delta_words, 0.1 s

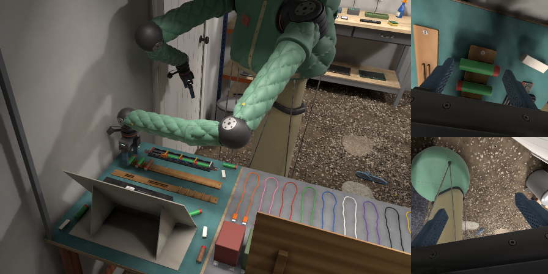R -42 918 1802, 24 96 15, -37 -5 93, 110. L -282 972 1224, 0 100 0, 31 0 95, 80. Base. Camera 1004, 3 57 82, 100 -6 0

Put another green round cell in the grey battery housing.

R right 0 tipaway 0 L right 0 close 40 B500500500
